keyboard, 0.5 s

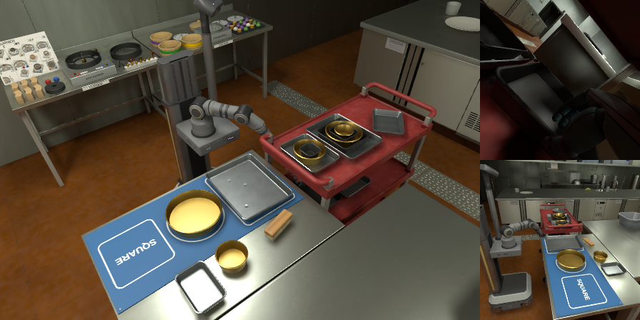R 276 1407 1392, 19 94 -28, 54 -34 -77, 24, tips 13 21 105, 18 58 106, 4 57 105. Base. Camera 1990, -3 66 75, 100 5 0

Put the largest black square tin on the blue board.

> d2 f19 s4 i1 j1 x1
